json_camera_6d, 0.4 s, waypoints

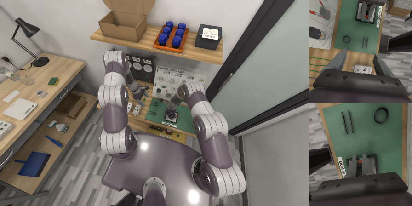R 99 84 958, -22 45 87, 30 -82 50, 16. L -75 -17 906, 43 58 69, -30 82 -49, 80. Base. Camera 1768, 0 -52 -86
{"right": {"position": [0.099, 0.084, 0.958], "rotation": [-0.931, -0.364, -0.044, 0.295, -0.816, 0.498], "gripper": 0.016}, "left": {"position": [-0.075, -0.017, 0.906], "rotation": [0.849, -0.003, -0.528, -0.302, 0.817, -0.490], "gripper": 0.080}, "base": [0.000, 0.000, 0.000]}

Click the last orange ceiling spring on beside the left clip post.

{"right": {"position": [0.100, 0.083, 0.960], "rotation": [-0.931, -0.362, -0.041, 0.296, -0.816, 0.497], "gripper": 0.000}, "left": {"position": [-0.074, -0.019, 0.908], "rotation": [0.850, -0.003, -0.527, -0.302, 0.816, -0.492], "gripper": 0.081}, "base": [0.000, 0.000, 0.000]}
